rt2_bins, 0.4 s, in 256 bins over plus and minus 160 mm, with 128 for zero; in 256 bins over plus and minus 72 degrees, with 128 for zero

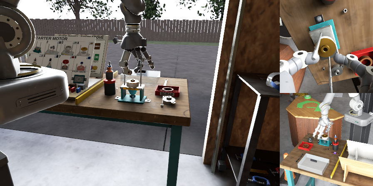R 511 -60 128, 0 0 -100, 100 0 0, 29, tips 0 -27 158, 30 124 157, 0 25 160, -30 125 157. Base. Camera -167 -529 329, 79 50 -34, 54 -84 1

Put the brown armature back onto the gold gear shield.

0 128 128 130 128 128 128 207 128 128 128 128 128 128 128 128 128 128 128 128 128 128 128
